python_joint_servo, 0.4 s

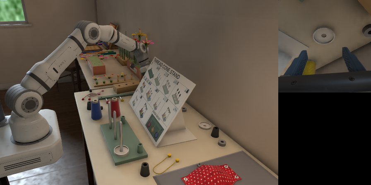R joints -23 49 68 -29 56 -98, 751 195 76, 31 -30 -90, 70 72 0, 72. Torso joints 393. Base. Camera 159 -901 576, 38 83 -41, 91 -41 1
arm.servo_j([-0.401, 0.863, 1.186, -0.508, 0.972, -1.703])
arm.gripper.move(0.072)
torso.move(0.393)
base.move(0.000, 0.000, 0.000)

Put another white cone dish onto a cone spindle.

arm.servo_j([-0.399, 0.874, 1.196, -0.514, 0.952, -1.692])
